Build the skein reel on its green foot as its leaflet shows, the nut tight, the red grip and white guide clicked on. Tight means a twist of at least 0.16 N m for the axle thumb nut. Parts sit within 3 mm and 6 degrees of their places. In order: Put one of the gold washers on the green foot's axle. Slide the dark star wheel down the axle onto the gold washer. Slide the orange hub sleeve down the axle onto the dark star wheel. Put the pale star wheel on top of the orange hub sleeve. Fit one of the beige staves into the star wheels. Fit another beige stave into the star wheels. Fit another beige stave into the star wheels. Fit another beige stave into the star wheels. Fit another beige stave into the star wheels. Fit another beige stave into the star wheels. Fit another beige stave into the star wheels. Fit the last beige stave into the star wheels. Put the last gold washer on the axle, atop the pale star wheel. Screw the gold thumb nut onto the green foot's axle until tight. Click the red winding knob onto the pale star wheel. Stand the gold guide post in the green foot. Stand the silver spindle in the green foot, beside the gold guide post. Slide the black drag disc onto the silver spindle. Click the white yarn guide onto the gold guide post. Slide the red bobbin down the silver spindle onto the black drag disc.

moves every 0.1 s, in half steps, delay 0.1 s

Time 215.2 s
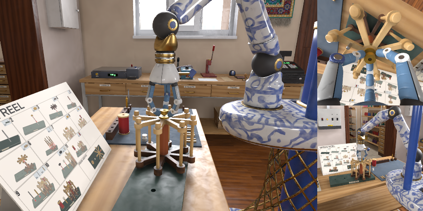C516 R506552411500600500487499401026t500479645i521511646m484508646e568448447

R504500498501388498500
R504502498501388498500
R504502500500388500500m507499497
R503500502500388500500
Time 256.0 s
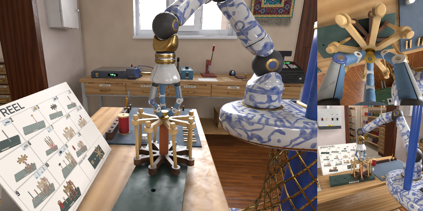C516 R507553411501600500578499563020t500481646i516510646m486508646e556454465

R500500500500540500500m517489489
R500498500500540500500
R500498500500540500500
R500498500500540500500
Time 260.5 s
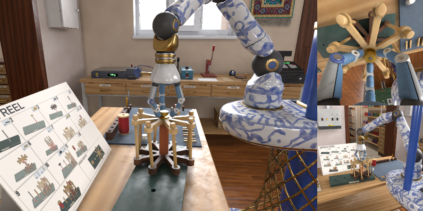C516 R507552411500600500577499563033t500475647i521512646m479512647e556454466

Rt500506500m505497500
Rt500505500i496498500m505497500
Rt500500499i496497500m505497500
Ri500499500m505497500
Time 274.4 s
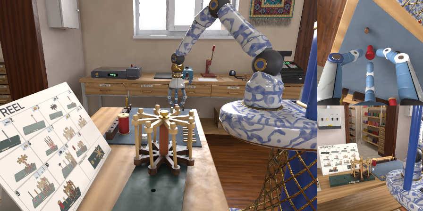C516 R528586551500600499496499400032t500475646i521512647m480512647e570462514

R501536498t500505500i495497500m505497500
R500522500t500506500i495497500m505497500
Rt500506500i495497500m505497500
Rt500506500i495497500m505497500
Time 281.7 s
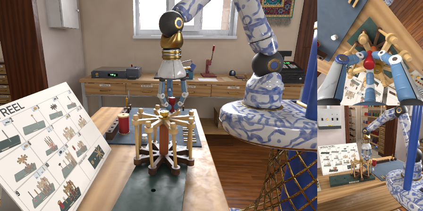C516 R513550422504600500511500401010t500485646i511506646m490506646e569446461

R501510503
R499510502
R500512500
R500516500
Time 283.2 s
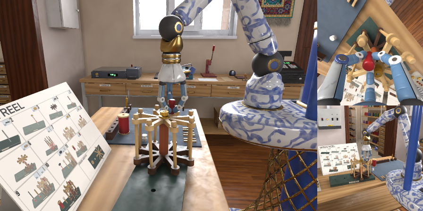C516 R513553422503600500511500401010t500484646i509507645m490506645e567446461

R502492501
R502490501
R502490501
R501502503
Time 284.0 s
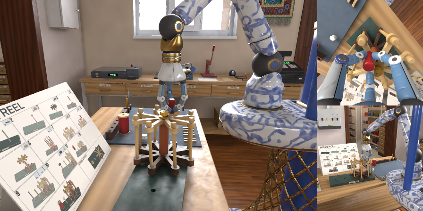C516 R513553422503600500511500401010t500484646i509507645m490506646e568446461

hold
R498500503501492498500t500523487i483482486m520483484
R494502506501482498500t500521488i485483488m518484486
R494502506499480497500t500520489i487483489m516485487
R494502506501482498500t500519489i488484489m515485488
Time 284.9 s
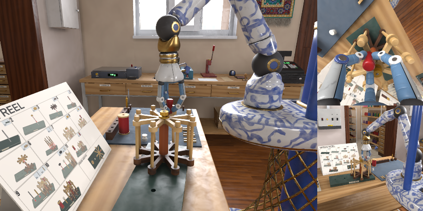C516 R512553423505600501525500403010t500484646i510506645m490506646e566447462

Ri490485492
R500500504500498500500t500518491i491485492m513487491
R495500504500488500500
R491502506500478500500
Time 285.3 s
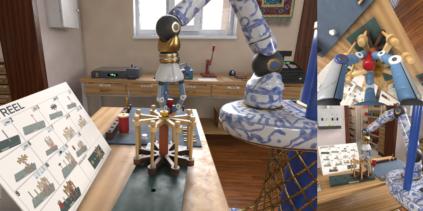C516 R512553423505600501526500403010t500484646i510506646m489506646e566447462

R489502507500472500500
R487500506501470498500
R487500506503470499500
R490502505502474501500
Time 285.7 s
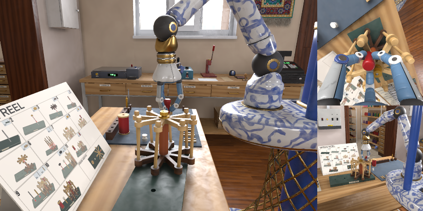C516 R510553424505600502543499410011t500484647i510506646m490505646e563449463

R494500506500484500500t500518490i492486492m512487491
R497500505500494500500
hold
hold
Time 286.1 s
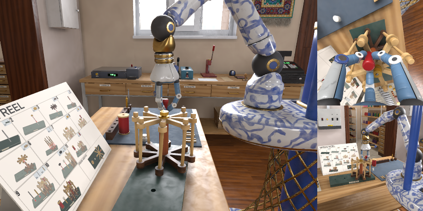C516 R508553424505600503554500416011t500484646i510506646m489506646e562449464

R506500501500514500500
R513500501500528500500
R516500501500534500500
R516500501500532500500
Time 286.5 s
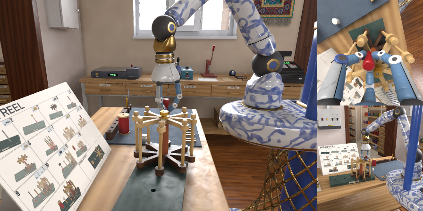C516 R509553424504600502546500411011t500484646i510506645m489506646e563449463

R511500502500520500500
R506500501501508498500
hold
hold
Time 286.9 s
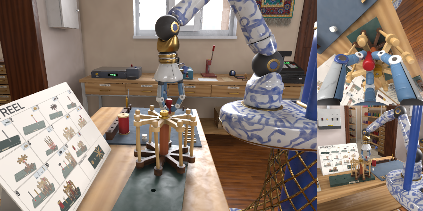C516 R511553423505600501532500405011t500484646i510506645m489505646e565448463

R495502504500486500500
R489502507500472500500
R486500508500468500500
R487500506502470501500
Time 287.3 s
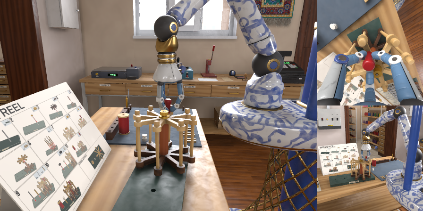C516 R510553424505600502541499409011t500484646i510506645m489505646e564448463

R492500505502482501500
Rt500519490i492486493m511486491
R500500504500498500500
hold
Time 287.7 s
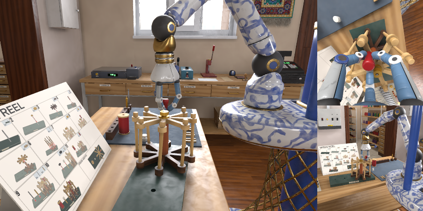C516 R508553424504600503553500415011t500484646i510506645m489505646e563449464

hold
R506502501500514500500
R513502501500528500500
R516500501501532498500
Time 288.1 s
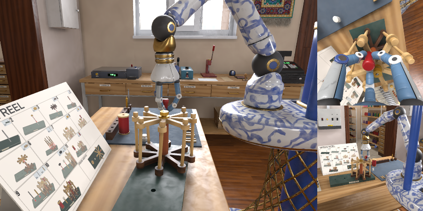C516 R509553424504600502550500414011t500484646i511506646m489505646e563449464

R514500500501530498500
R509500501500520500500
hold
hold
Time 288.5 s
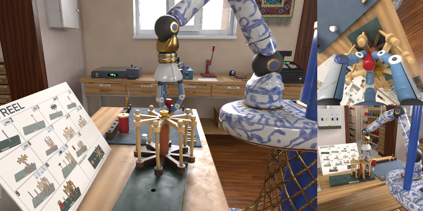C516 R511553423504600501532500405011t500484646i511506646m489505646e565448463

hold
R497500505501486498500
R491502506501476498500
R492502505500482500500
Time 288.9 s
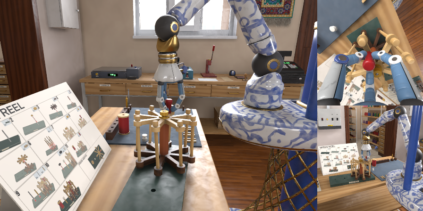C516 R511553424505600501536500407011t500484646i511506646m489505646e564448463

R498500503
hold
hold
R500500504502498501500
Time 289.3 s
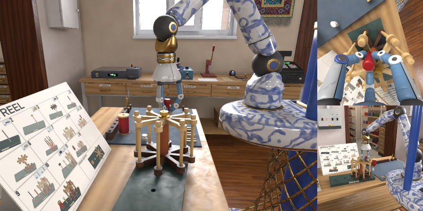C516 R510553424505600502543499410011t500484646i511506646m489505646e564448463

R498500503502494501500
hold
hold
hold
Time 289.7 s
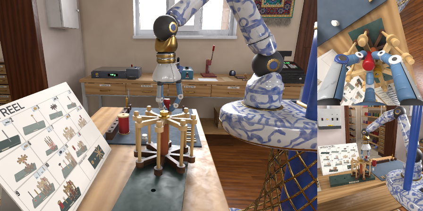C516 R510553424504600502545500411011t500484646i511506646m489505646e564448463

R500500500
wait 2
Ri493487493
R501500503t500512494i495493496m507492495
Rt500502499i499499499m501499499
R502502504500502500500t500499500i501500500m499500500
Rt500499500i502500500m499500500
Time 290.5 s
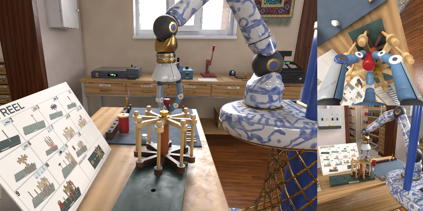C516 R510553424504600502545500411013t500483647i511507646m489506646e564448463

Rt500498500i502500500m499500500
R499500502t500497500i502501500m499500500
R497492505t500493500i508504500m492504499
R492474516498504499500t500495500m491505499
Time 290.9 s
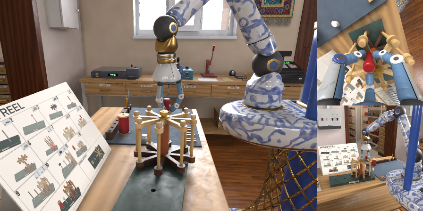C516 R510553424504600502544500410018t500480647i513508646m486508647e564448463

R487460536498512499500i506504501m492505500
R475458567499522502500m497502501
R464466588498530503500m500500501
R459476600498532503500
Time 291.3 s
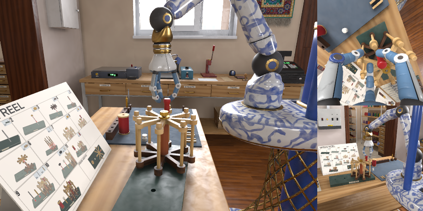C516 R507546432504600501536499407032t500476647i520512647m478513646e567446466

R459486604499534502500
R460492602499534502500
R457494603498536503500
R457498603500536504500
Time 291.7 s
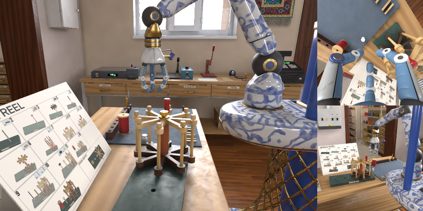C516 R497543457502600498508498400032t500476647i520512647m479512647e568446473

R459500604500536504500
R459504604500536504500
R459506604501534506500
R460512602501534506500
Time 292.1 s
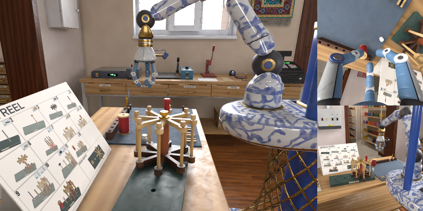C516 R487543479498600497481497402032t500476647i520512647m479512647e565449480

R461516601501534506500
R458520601501534506500
R459526600501534506500
R460532598501534506500
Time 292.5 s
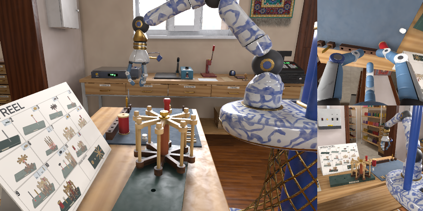C516 R479547501495600498457496410032t500476647i520512647m479512647e558455488

R461536596501534506500
R461540596502534504500
R462542594502534504500
R461542593501532506500
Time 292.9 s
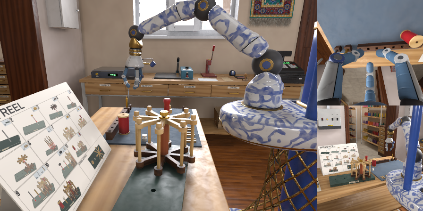C516 R470555523492600500436495424032t500476647i520512647m479512647e550467496

R462540592503532507500
R462542592504532505500
R464540581504528505500
R470534564502522504500
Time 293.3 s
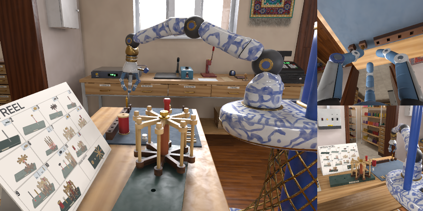C516 R463562541490599503421494439032t500476647i520512647m479512647e541485504

R479524541502516504500
R491514518
hold
hold
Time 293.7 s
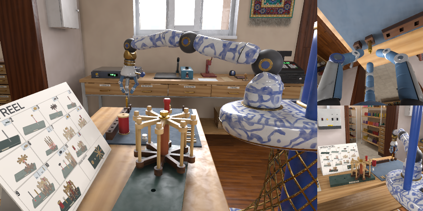C516 R459568550489599505414494449032t500476647i520512647m479512647e537501508

hold
R497512501t500505500i496497500m505498500
R494526501m505497500
R494534501t500505500i495497500m505497500
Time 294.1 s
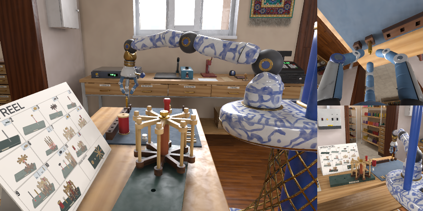C516 R459570551489599506414493449028t500478647i519511647m481511647e537501508

R496536502t500505500i495497500m505497500
R496532502t500505500i495497500m505497500
R496530502t500505500i495497500m505497500
R497518501t500505500i495497500m505497500
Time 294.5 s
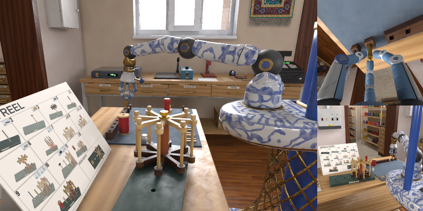C516 R458576551489599506414493449016t500484647i514508647m486508647e536507509

Rt500505500i495497500m506497500
Rt500501500i498499499m502499499
Rt500505497i492496495m508495495
Rt500510494i486492491m514492491
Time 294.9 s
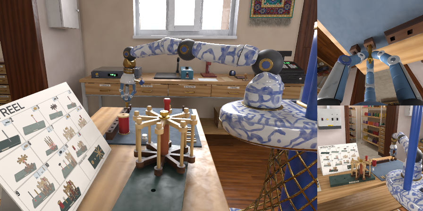C516 R458579551489599506414493449009t500487647i511506648m489506648e536509509

Rt500513492i483490488m517490488
Ri484491489m517491489
Rt500512494i484491490
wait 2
R501486498
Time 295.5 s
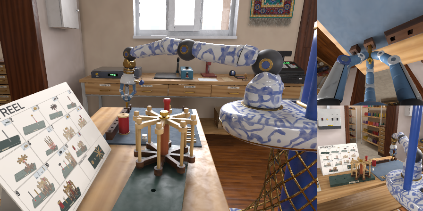C516 R458579551489599506414493449006t500488646i510505646m490505646e536509509

R503472499
R506464499498500499500
R507464497
R504468498
